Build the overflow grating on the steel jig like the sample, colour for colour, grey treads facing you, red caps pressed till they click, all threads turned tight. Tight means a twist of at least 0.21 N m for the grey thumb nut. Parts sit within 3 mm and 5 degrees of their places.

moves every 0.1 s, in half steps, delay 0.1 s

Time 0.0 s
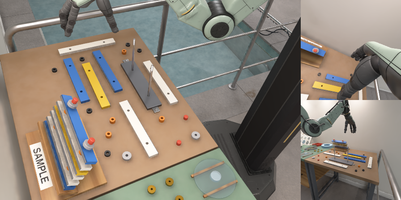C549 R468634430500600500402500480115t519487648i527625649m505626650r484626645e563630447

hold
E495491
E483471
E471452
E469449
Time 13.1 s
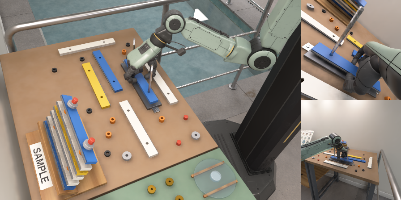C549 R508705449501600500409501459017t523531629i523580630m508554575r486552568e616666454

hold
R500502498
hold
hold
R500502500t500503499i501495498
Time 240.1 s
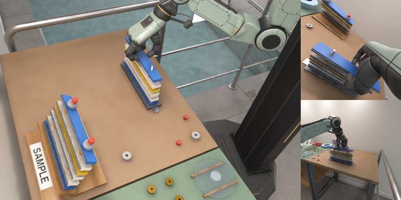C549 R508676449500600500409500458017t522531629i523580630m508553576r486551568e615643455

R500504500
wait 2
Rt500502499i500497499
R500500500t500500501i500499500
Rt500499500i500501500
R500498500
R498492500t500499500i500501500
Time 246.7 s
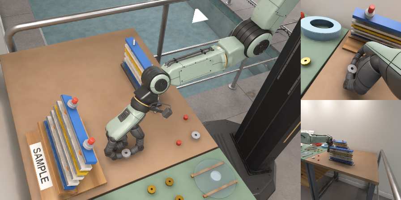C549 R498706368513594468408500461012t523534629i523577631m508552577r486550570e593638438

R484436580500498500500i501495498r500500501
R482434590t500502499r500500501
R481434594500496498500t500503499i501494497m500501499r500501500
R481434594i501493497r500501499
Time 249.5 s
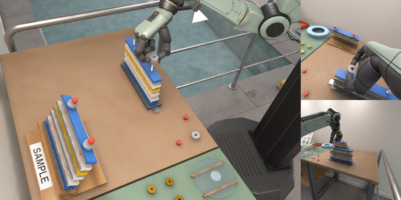C549 R517662430514594469410499457013t522533629i523577631m508553580r486550571e615636461

hold
hold
hold
R502502500
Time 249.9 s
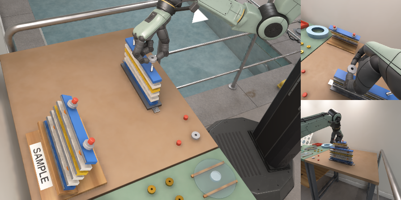C549 R516662430515594469410500457013t522533629i523577631m508553580r486550571e614636461

R500506500
R502510500
R504510501
R504510501
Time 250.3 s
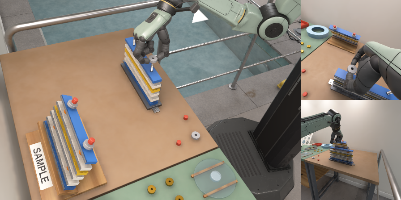C549 R516663430515594469410500457013t522533629i523577631m508553580r486550571e615636461

R502508500
hold
R498502500
hold
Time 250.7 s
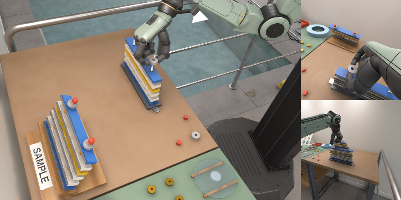C549 R516665430515594469410500457013t522533629i523577631m508553580r486550571e616636461

hold
hold
hold
hold
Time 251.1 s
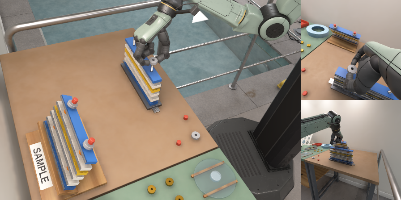C549 R516665430515594469410500457013t522533629i523577631m508553580r486550571e616636461

R500502498
R500506498
R500510500
R500512500
R500514500
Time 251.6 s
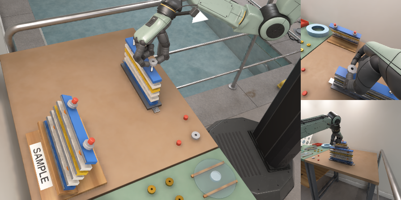C549 R516667430515594469410500457013t522533629i523577631m508553580r486550571e616637461

R500520500
R500524500500502500500
R500524500500506500500
R502516500500524500500
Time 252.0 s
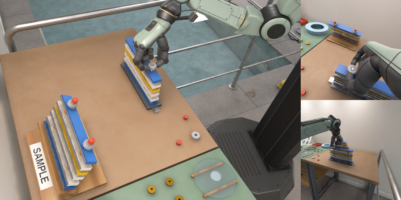C549 R516671430515594469409500458013t522533629i523577631m508553580r486550571e617637461

R502510500500542500500
R504504499500554502500t500502499m500500501r500500501
R504502499502560500500i501496499r500501500
R502502498502554500500t500503499i501495499m500501499r500501499
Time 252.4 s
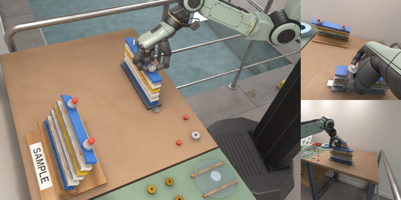C549 R516673430504594466401500489012t522534628i523578630m508553580r486550571e626640459

R502502500500544500500i501494498m500501497r500501497
R502500500500528500500t501504498i501494498
Rm500501497r500501498
hold
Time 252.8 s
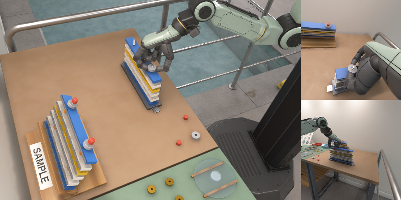C549 R516673430495594466401500516012t522534628i524577631m508554578r486551569e632642457

Rt501501499i500496499
Rt501500499i500497499m500499501r500499500
Rt501500500i500499500m500500501
Rt499500500i501500500r500500501
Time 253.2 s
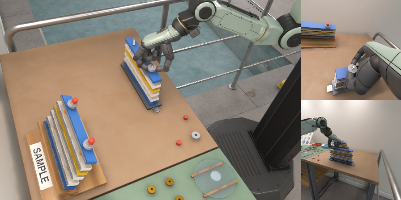C549 R516673430495594466401500516013t522534628i523578631m508554577r486551568e633642457

R500498500m500501499r500501500
Rt500499500i500501500
R500492500
R500484500t500497500i499502500
R502476498505502505500t500494500i499506499m500499502r500499502
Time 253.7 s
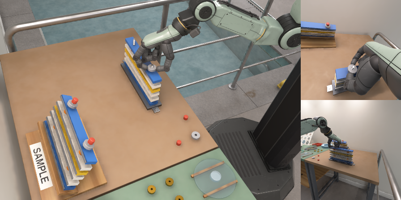C549 R516672430495594466401500516015t522533628i524580631m508555576r486552568e632642457

R507474497514504509500t500491501i499509499m500498507r500498505
R511484494522506515500t499490504i498510502m500498509r500497508
R513498495527506520500t496490511i497510509m500499509r500498508
R515506495531504521500t496490514i497510513m500500506
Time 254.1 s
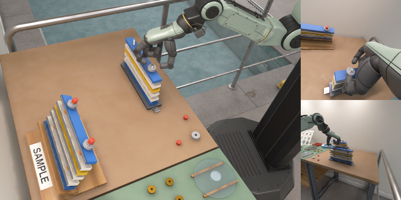C549 R517668430487596476402492519028t522524630i522588631m508553582r486550573e635642456

R515506495531504521500t499491514i499507515m500500504r500500503
R513510495529504520500t502493509i500504509
R513514495525502517500i500504505
R509514496516500511500
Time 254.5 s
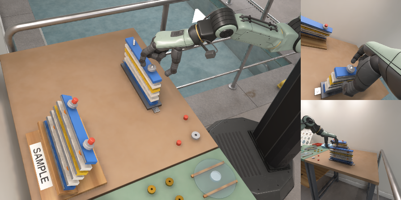C549 R519669430472596498406473518046t519511647i520600648m508552589r486549579e644643456

R504514499507500506500t501499501i500503501
R500510500t500498500
Rt499498500
hold
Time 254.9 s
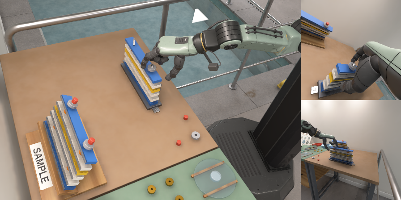C549 R520672430467594506407466516050t521509649i520604650m508552589r486549579e647644457

R500500500t499500500
hold
hold
R511500498
R520500500
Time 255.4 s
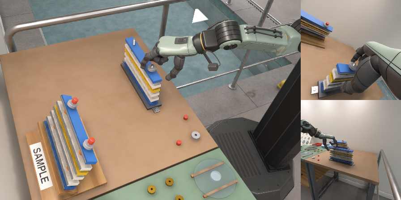C549 R520672430467594506407466516050t519509649i520604650m508552589r486549579e647644457

R526500513
R530500524
R537500518i499495500
R543500499i500492501
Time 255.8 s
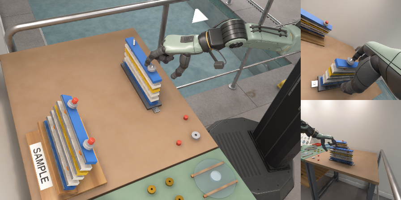C549 R526672433467594506407466516054t519509649i519610649m508552589r486549579e652644459

R538502475i501490501
R523500458i503489501
R497502453
R473504454i503497500
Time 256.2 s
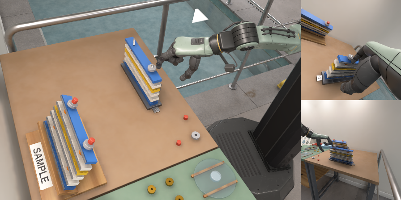C549 R533671429466594506408465517048t519509649i519600650m508552589r486549579e657644461

R460504478i501502500
R458500504500498500500i500505500
R470498527i499505500
R484498540i498506500
